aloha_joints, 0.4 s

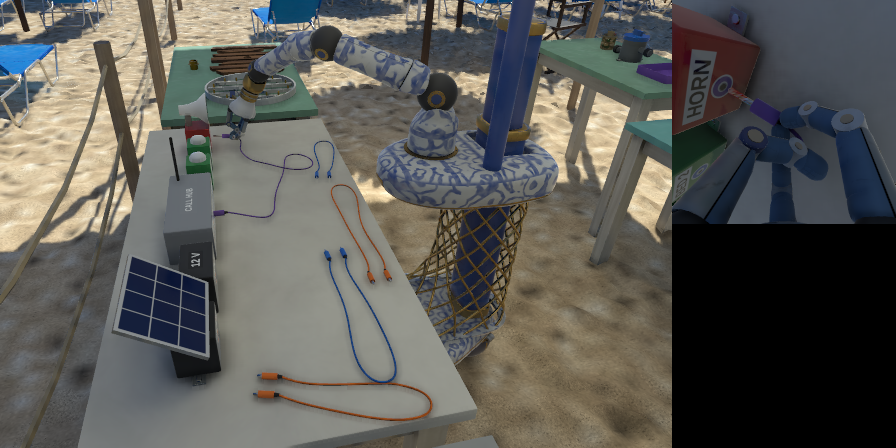R joints 25 65 -31 62 61 47 111, 631 -403 38, 45 -5 -89, -89 8 -45, 14, tips 0 29 102, 8 0 137, -9 1 138. Torso joints 522. Base. Camera 656 1270 735, -20 -82 -54, -97 23 1
[0.440, 1.137, -0.544, 1.087, 1.071, 0.815, 1.939, 0.10, 0.000, 0.029, 0.102, 0.008, 0.000, 0.137, -0.009, 0.001, 0.138, 0.522, 0.000, 0.000, 0.000]

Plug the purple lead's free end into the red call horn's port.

[0.437, 1.161, -0.551, 1.038, 1.064, 0.824, 1.980, 0.08, 0.000, 0.029, 0.103, -0.006, -0.001, 0.129, 0.006, -0.002, 0.129, 0.522, 0.000, 0.000, 0.001]
